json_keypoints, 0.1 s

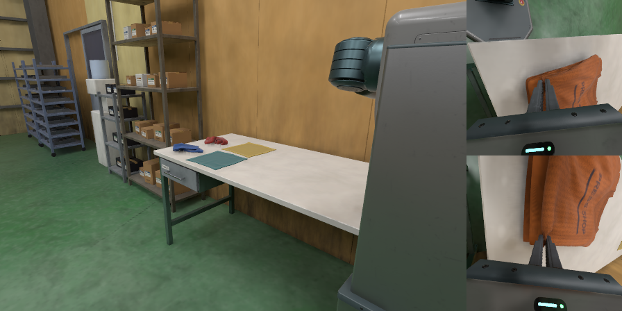R 656 -55 863, 1 53 -85, 2 85 53, 8. L 425 -51 863, 1 53 -85, 2 84 53, 7. Base. Camera -638 -48 1356, 68 67 -30, 70 -71 -1
{"right": {"points": [655.1, -118.8, 965.1, 656.2, -66.8, 856.1, 656.7, -43.4, 870.8]}, "left": {"points": [423.2, -115.6, 964.6, 425.2, -40.2, 870.4, 424.8, -62.7, 856.1]}, "base": [0.0, 0.0, 0.000]}

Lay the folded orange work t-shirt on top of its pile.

{"right": {"points": [655.3, -122.5, 965.0, 656.4, -69.4, 856.7, 656.8, -48.4, 869.9]}, "left": {"points": [423.3, -119.3, 964.8, 425.2, -44.8, 870.0, 424.8, -65.9, 856.7]}, "base": [-0.1, 0.2, 0.000]}
